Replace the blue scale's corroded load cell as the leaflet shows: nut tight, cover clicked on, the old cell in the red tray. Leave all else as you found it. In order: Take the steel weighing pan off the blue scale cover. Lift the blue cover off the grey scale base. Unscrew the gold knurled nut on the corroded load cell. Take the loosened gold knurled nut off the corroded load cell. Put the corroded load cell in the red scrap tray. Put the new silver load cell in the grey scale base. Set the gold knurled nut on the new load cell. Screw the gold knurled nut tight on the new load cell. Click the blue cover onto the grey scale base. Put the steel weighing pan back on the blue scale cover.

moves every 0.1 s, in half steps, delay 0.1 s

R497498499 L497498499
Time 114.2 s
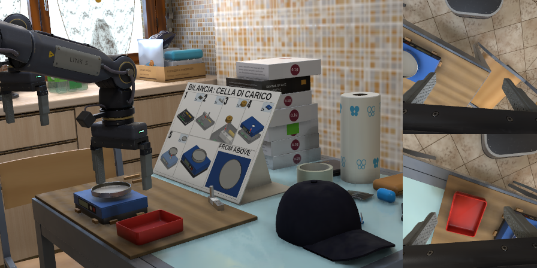C512 R457585534500600500414500551110e409504477 L390562600500600500414500551110e318507571

B502500495
B507499483
B514499467
B521498452
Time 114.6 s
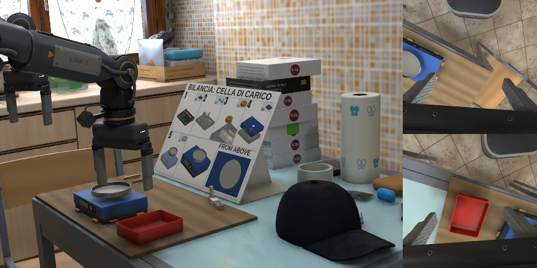C512 R460585530500600500416500555110e409504475 L396561599500600500416500555110e323507573

B526497440
B529496432
B530496428
B531496427
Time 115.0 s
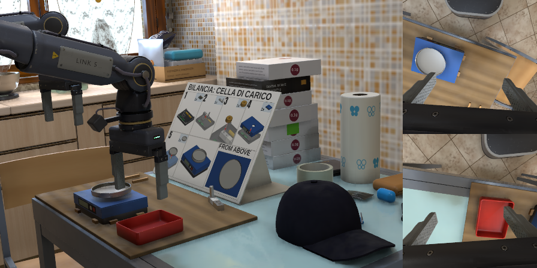C512 R470585515500600500428500570110e410504471 L421561594500600500428500570110e344507583

B527496436
B524497444
B518498457
B511499473
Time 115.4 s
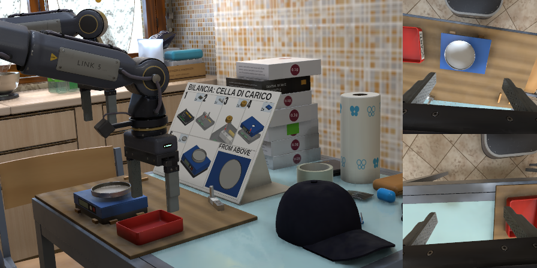C512 R477585500500600500440500580110e409504466 L441562587500600500440500580110e362507588

hold
hold
hold
hold
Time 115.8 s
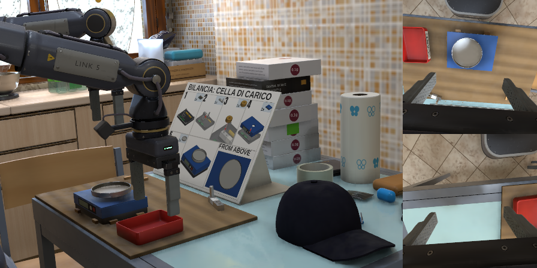C512 R477585498500600500442500581110e409504466 L443561585500600500442500581110e365507589

hold
hold
hold
R495500515504500502460 L497510499500506500500
R490504532508500505460 L496524498500514500500
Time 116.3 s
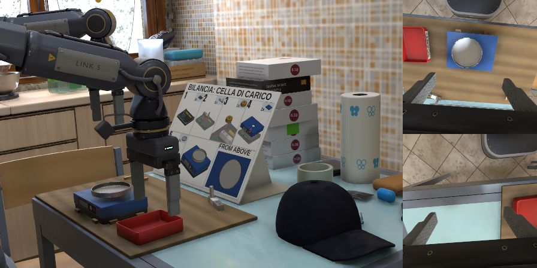C512 R477585499500600500442500581110e410504466 L443562586500600500442500582110e365507589

R485508559514500510460 L497544495500526500500
R480510578518500514460 L495560492500536500500
R477512595524500516460 L494576490500544500500
R475512603525500517500 L495582489499548498500
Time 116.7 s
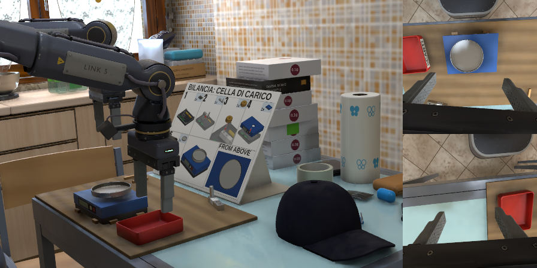C512 R474587512491599511443486581067e415505468 L442572584499600500461500592110e365507590

R472512607525500517500 L494580490499548498500
R475514607527500516500 L495570492500542500500
R476512597527500516500 L496550493500530500500
R478510589524500516500 L497532495499520498500
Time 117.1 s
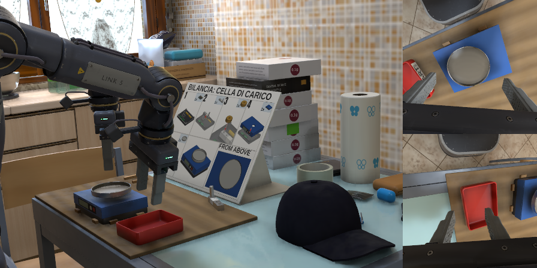C512 R469590534479594529446465576049e424507473 L442588582499600500492500600110e367509592

R482506570516500511500 L498516497
R488502545511500507500 L497504499500502500500
R494500520 L497498499
R498500504
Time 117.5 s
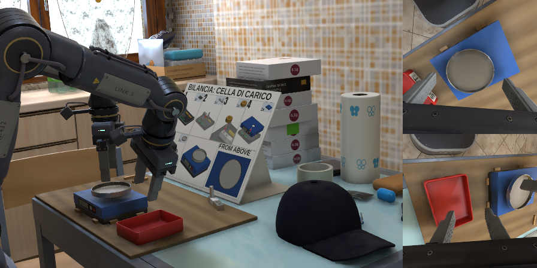C512 R466592547472588539449452571049e429509477 L442592582500600500498500600110e368509593

hold
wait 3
R496498500 L497498499
hold
hold
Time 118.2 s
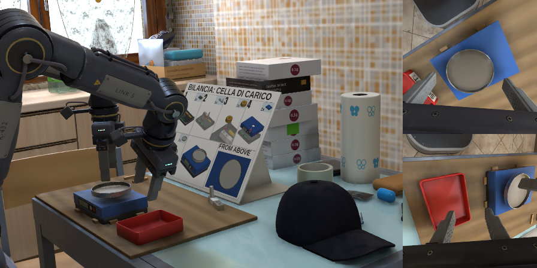C512 R466592547472588539449452571049e429508476 L442591582500600500498500600110e368509593

hold
L498506501
L497516502
L496530500
L496540500
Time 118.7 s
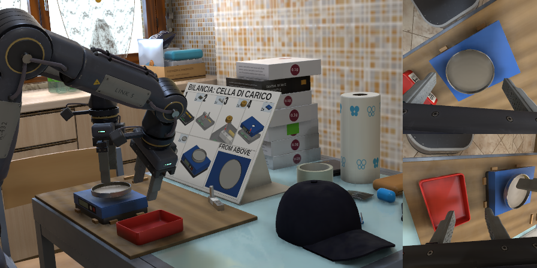C512 R466592547472588539449452571049e429508476 L442594582500600500498500600110e368510593

L498544501
L498538501
R497498499 L497526499
L497514499
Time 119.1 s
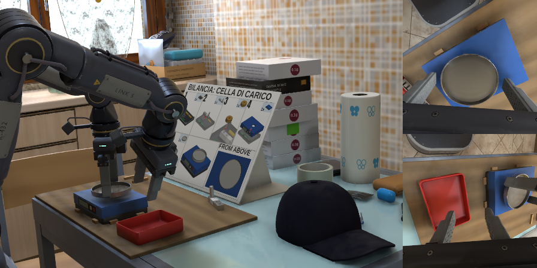C512 R466592547472588539449452571049e429508476 L441602582500600500498500600110e371511593

hold
hold
L498498501502500499460
L498498501502500499460
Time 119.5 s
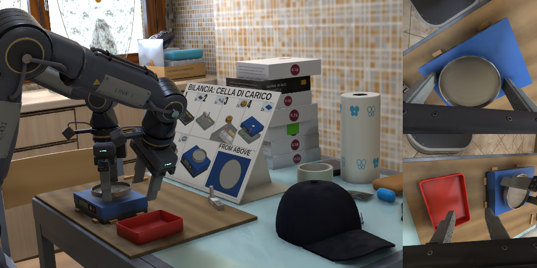C512 R466592547472588539449452571049e429508476 L441603582500600500498500600110e372511593

L497498499500500500460
L497498499499500498460
L497500499499500498490
L497500499500500500490
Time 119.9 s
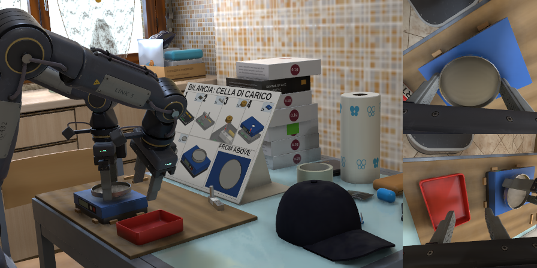C512 R466592547472588539449452571049e429508476 L441603582501600500498500600094e371511593

L497500499500500500490
hold
hold
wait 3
L497492499
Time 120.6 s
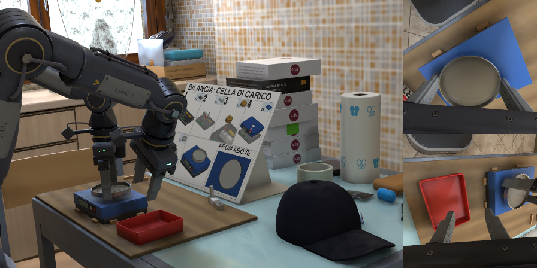C512 R466592547472588539449452571049e429508476 L441603582501600500498500600094e371511593

L498484501
L497470507
L492460514
L484460538
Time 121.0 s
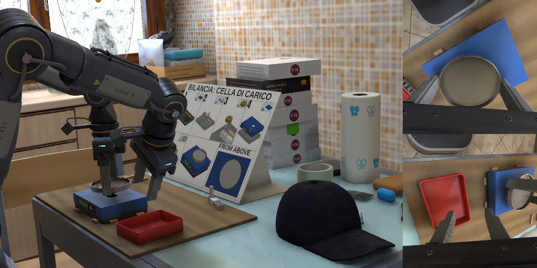C512 R466592547472588539449452571049e429508476 L441598583500600500498500600094e369510594

L477470561
L469486586
L463498596
L462502601
